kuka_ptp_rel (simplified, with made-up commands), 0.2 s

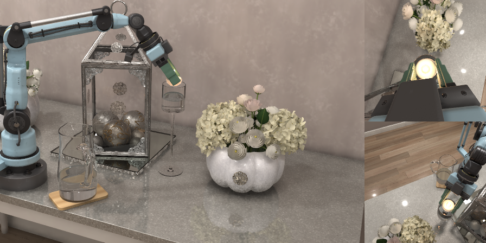R joints -37 4 79 -9 55 16, 404 268 332, 53 24 -81, 41 -91 0, 48. Camera 972 -1159 806, -33 87 -38, 93 37 5

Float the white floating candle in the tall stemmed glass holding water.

PTP_REL {A1 0.01, A2 0.04, A3 0.23, A4 0.01, A5 0.00, A6 -0.01}
GRIP(42.8)
